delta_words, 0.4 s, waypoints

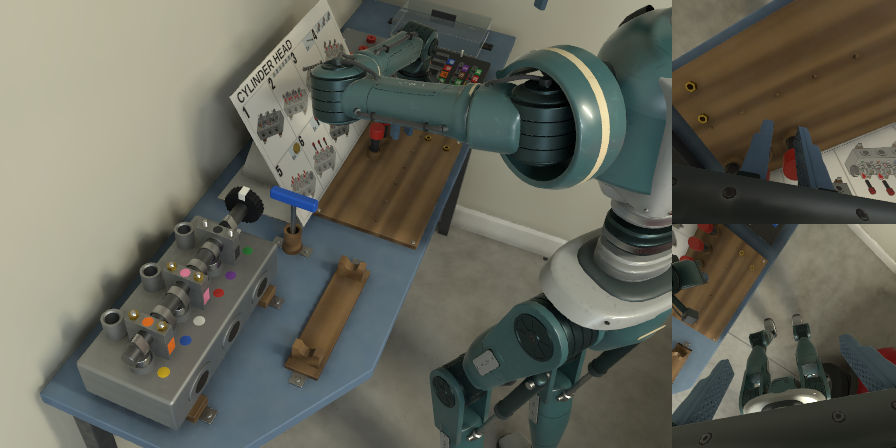R 442 526 1090, 0 100 0, 88 0 47, 110. L 198 846 1098, 0 100 -1, -88 0 -47, 23. Base. Camera 942, 5 72 69, 100 -7 0

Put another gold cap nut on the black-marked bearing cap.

R right 0 tipaway 0 L right 70 down 30 away 87 ccw 11 B500500500
